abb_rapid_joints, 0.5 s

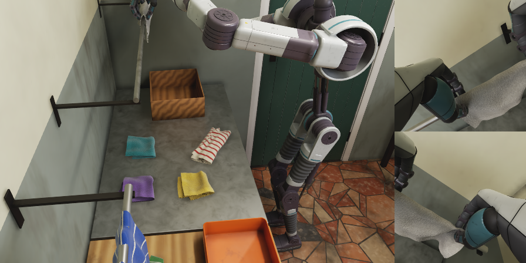R joints 69 26 5 93 26 -107 -3, 760 -446 1404, 21 0 -98, 98 0 21, 7, tips 22 48 152, 29 74 153, 6 77 154. L joints 107 -1 -77 73 49 -90 70, 768 -253 1394, 20 0 -98, -98 -2 -20, 18, tips 22 -36 154, 31 -74 154, 6 -75 155. Torso joints 566. Base. Camera 666 1351 1913, -7 -79 -60, -100 10 -1
T_ROB_R: MoveAbsJ [68.7,26.4,5.0,93.2,25.8,-107.5,-3.2], vmax, fine, tool0;
T_ROB_R: g_MoveTo 6.6;
T_ROB_R: Set_thumb [21.8,48.3,152.4];
T_ROB_R: Set_index [29.1,73.6,153.3];
T_ROB_R: Set_middle [5.9,76.9,153.5];
T_ROB_L: MoveAbsJ [107.4,-0.7,-77.2,73.3,49.5,-90.4,70.3], vmax, fine, tool0;
T_ROB_L: g_MoveTo 18.5;
T_ROB_L: Set_thumb [21.5,-35.8,153.6];
T_ROB_L: Set_index [30.5,-74.4,154.5];
T_ROB_L: Set_middle [5.9,-75.0,155.1];
Set_torso [566.5];
Set_base [0.0,0.0,0.0];

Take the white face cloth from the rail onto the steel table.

T_ROB_R: MoveAbsJ [69.3,26.5,4.8,92.8,25.8,-107.8,-3.2], vmax, fine, tool0;
T_ROB_R: g_MoveTo 0.1;
T_ROB_R: Set_thumb [23.6,62.1,147.6];
T_ROB_R: Set_index [29.1,65.6,151.2];
T_ROB_R: Set_middle [5.9,72.2,152.7];
T_ROB_L: MoveAbsJ [107.9,-1.0,-76.7,72.6,49.8,-90.7,69.7], vmax, fine, tool0;
T_ROB_L: g_MoveTo 0.0;
T_ROB_L: Set_thumb [23.4,-57.7,147.1];
T_ROB_L: Set_index [29.9,-62.1,150.2];
T_ROB_L: Set_middle [5.7,-67.5,151.8];
Set_base [0.1,0.0,0.0];
